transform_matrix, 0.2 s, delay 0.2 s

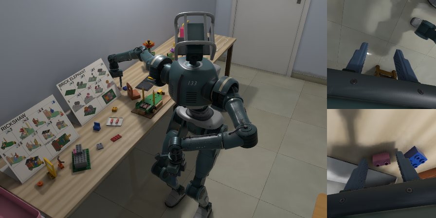R -59 -727 27, 16 20 -97, -77 64 1, 54. L 448 203 105, -1 2 -100, -96 -27 1, 50. Base. Camera 1216 755 1194, -63 -51 -59, -62 78 -2
right matrix: -0.617 -0.771 0.158 -0.059 -0.744 0.637 0.204 -0.727 -0.258 0.008 -0.966 0.027; gripper: 0.054
left matrix: 0.266 -0.964 -0.010 0.448 -0.964 -0.266 0.018 0.203 -0.020 0.005 -1.000 0.105; gripper: 0.050
base: 0.000 0.000 0.000

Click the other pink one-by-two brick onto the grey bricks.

right matrix: -0.622 -0.766 0.163 -0.059 -0.740 0.643 0.198 -0.727 -0.256 0.003 -0.967 0.022
left matrix: 0.267 -0.964 -0.010 0.448 -0.964 -0.267 0.018 0.204 -0.020 0.005 -1.000 0.105
